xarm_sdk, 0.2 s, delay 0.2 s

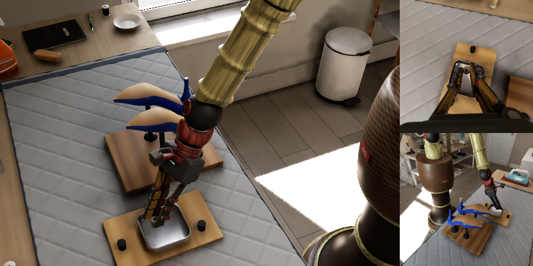R 741 183 87, 38 32 -87, 63 -78 -1, 18. Camera 666 835 988, -2 -71 -70, -100 3 1
arm.set_servo_cartesian([740.5, 182.6, 86.9, -179.7, -29.8, 38.8])
arm.set_gripper_position(118)

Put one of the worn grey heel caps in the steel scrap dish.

arm.set_servo_cartesian([737.8, 183.5, 68.3, -179.6, -29.8, 38.8])
arm.set_gripper_position(0)
